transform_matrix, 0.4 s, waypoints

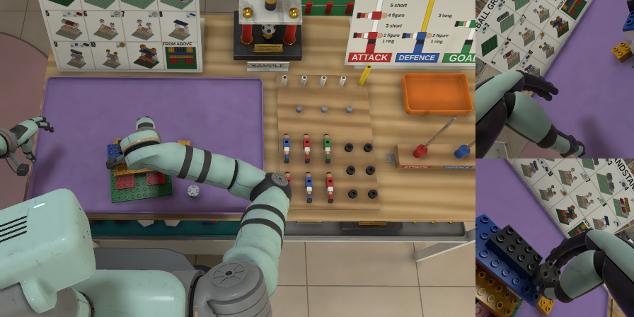R 443 -18 923, 0 -1 -100, 99 15 0, 25, tips 12 20 104, 20 57 105, 5 58 105. L 431 250 922, 1 -1 -100, -96 29 -1, 72, tips 13 3 105, 20 -81 106, 6 -81 105. Base. Camera 19 -237 1949, 35 0 -94, 1 -100 0
right matrix: -0.148 0.989 0.003 0.443 0.989 0.148 -0.010 -0.018 -0.011 0.001 -1.000 0.923; gripper: 0.025; thumb: 0.012 0.020 0.104; index: 0.020 0.057 0.105; middle: 0.005 0.058 0.105
left matrix: -0.290 -0.957 0.007 0.431 -0.957 0.290 -0.005 0.250 0.003 -0.008 -1.000 0.922; gripper: 0.072; thumb: 0.013 0.003 0.105; index: 0.020 -0.081 0.106; middle: 0.006 -0.081 0.105
base: 0.000 0.000 0.000

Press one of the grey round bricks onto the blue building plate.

right matrix: -0.138 0.990 0.003 0.442 0.990 0.138 -0.012 -0.017 -0.012 0.001 -1.000 0.918; gripper: 0.010; thumb: 0.014 0.037 0.100; index: 0.019 0.050 0.103; middle: 0.005 0.049 0.102
left index: 0.020 -0.081 0.105
